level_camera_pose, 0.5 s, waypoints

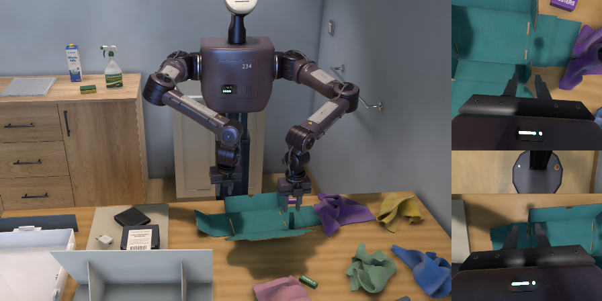R 1 960 1455, -6 96 28, 98 0 19, 34. L 242 967 1363, -1 100 5, 98 0 18, 34. Base. Camera 1067, 0 48 88, 100 -1 0
R500740614494596528598500519034 L560742591499600505598500518034 B500500500

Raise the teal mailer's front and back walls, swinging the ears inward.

R502749613494594535598500518029 L561753590498600506598501518029
